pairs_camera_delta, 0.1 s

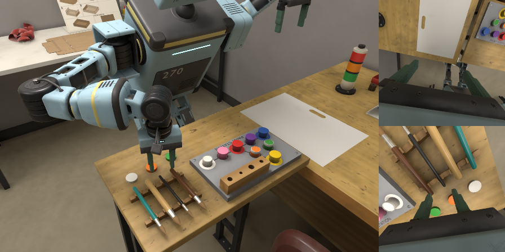R -79 113 796, -1 81 59, -97 14 -20, 48. L 354 -354 971, 0 81 59, -83 33 -45, 110. Base. Camera 610, 0 -80 -59

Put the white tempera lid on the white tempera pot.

R: position x=-52 y=+11 z=-1 rotation rx=+0.4 ry=-0.3 rz=+0.4 | L: position x=+0 y=+0 z=+0 rotation rx=+0.0 ry=+0.0 rz=+0.0 | base forward=+0 left=+0 turn_left=+0.0
